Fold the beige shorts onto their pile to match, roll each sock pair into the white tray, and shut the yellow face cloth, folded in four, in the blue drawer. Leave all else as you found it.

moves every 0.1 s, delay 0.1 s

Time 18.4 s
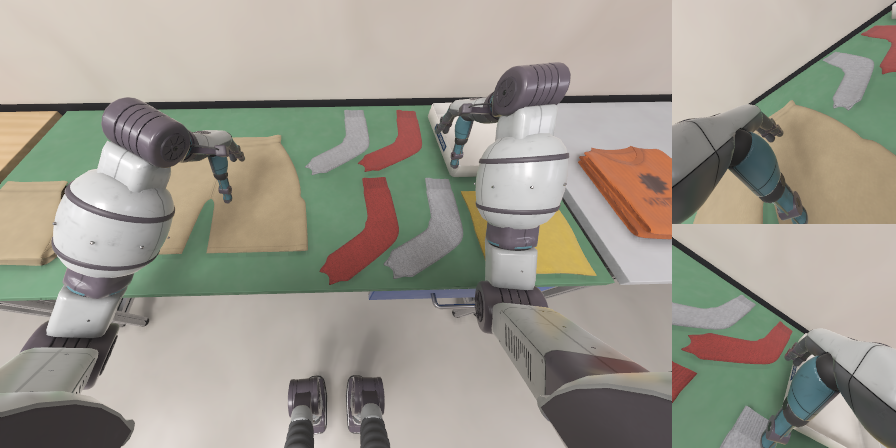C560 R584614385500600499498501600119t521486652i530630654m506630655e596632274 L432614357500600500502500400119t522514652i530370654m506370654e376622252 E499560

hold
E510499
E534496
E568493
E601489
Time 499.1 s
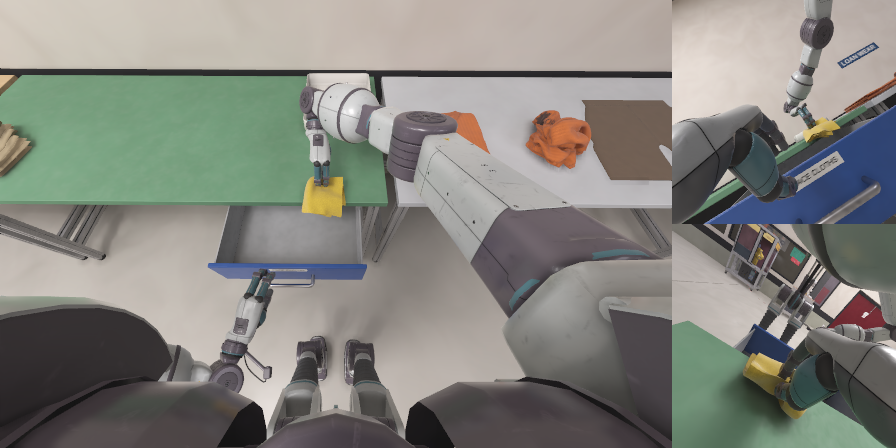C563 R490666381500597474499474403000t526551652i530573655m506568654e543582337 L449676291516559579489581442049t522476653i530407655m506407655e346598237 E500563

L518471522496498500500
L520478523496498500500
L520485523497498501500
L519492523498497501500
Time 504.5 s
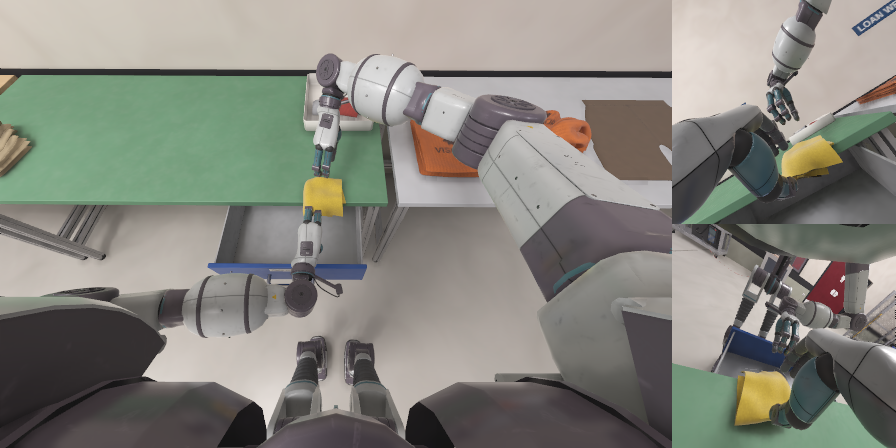C563 R496645381496599487466487407060t521518653i530598654m506599655e578575338 L484665336501567575500575433050t522477653i530407655m506407655e372622261 E500563

R520489498500517501500
R522490497499518501500
R523490497499518501500
R524491497500518501500
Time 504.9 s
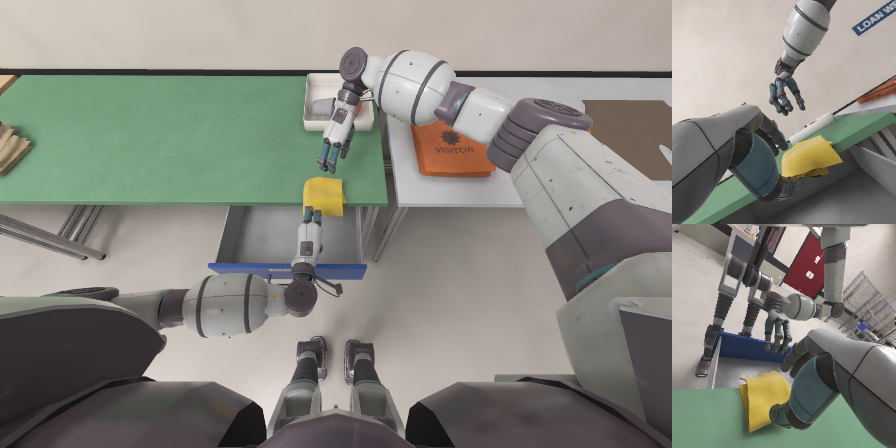C563 R504640380492599489445487418060t521518653i530598654m506599655e594575333 L484665336501567575500575433050t522477653i530407655m506407655e372622261 E500563

R525492497500518501500e542497481
R525495496499519500500e541496480
R524496495499519500500
R522497495500519502500
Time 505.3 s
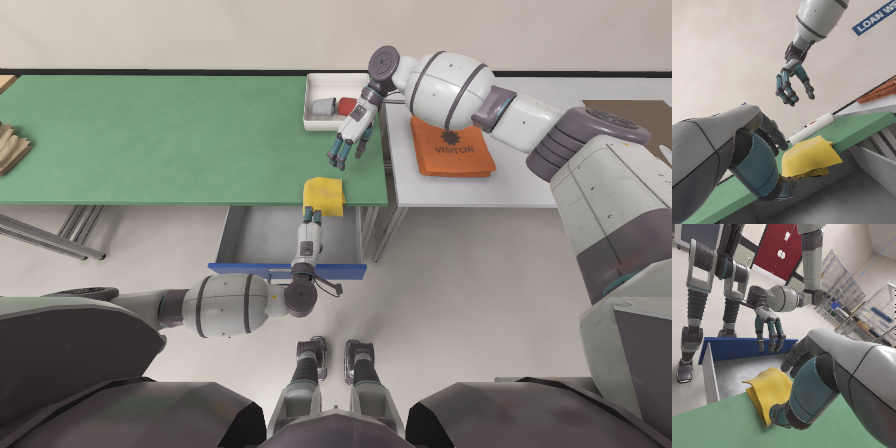C563 R514637379490599491425487435060t521518653i530598654m506599655e611574325 L484665336501567575500575433050t522477653i530407655m506407655e372622261 E500563

R522498496500519503500
R521500495500519504500
R521501494500519504500
R520501494501519505500e536499467
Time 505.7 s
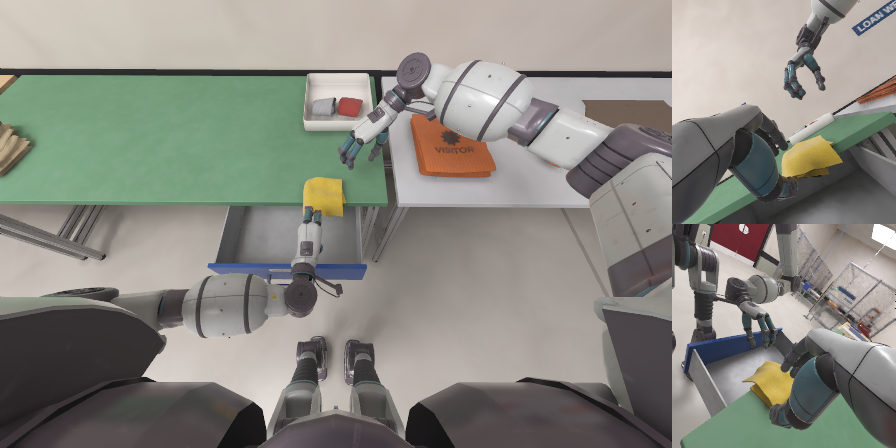C563 R522636377485599494410484459060t521518653i530598654m506599655e627574314 L484665336501567575500575433050t522477653i530407655m506407655e372622261 E500563

R520501493501519506500e535497466
R520501492501519506500
R520502491501519505500
R519502491501519505500
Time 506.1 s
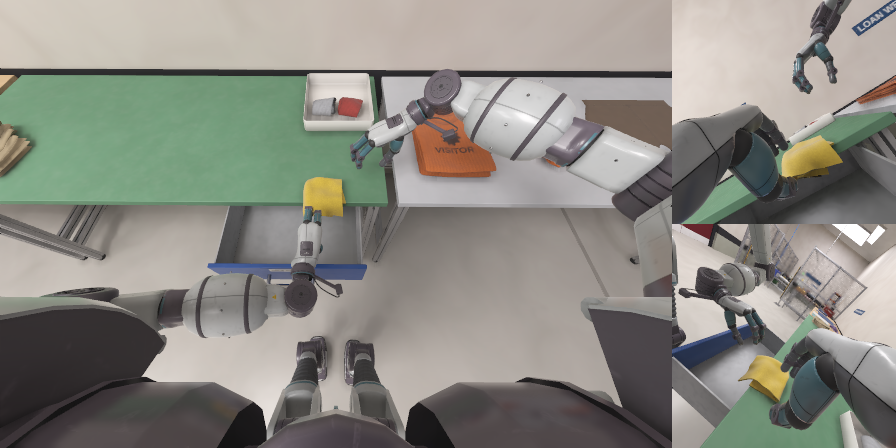C563 R530636374478598500404479485060t521518653i530598654m506599655e641574300 L484665336501567575500575433050t522477653i530407655m506407655e372622261 E500563

R518502491501519505500
R517502490501518505500
R517502490501517505500
R517503490501517505500
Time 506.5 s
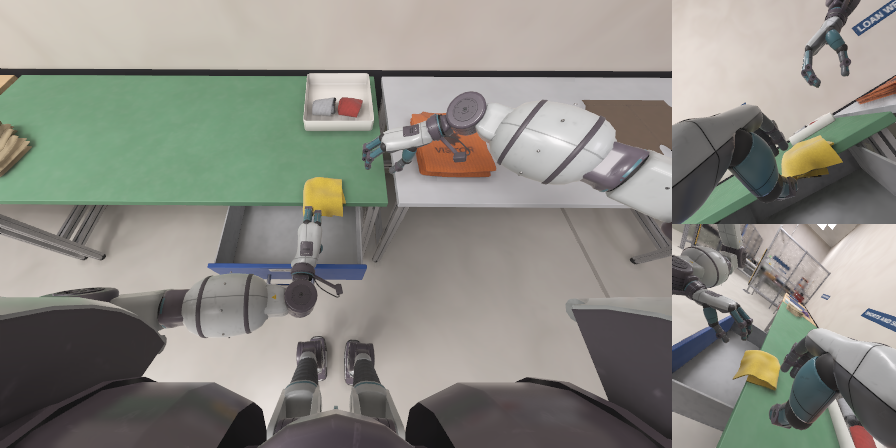C563 R538637371473596508404473511060t521518653i530598654m506599655e652572286 L484665336501567575500575433050t522477653i530407655m506407655e372622261 E500563

R516503490501517505500
R515503489501516504500e517486473
R514503490501515504500
R514503491501515504500
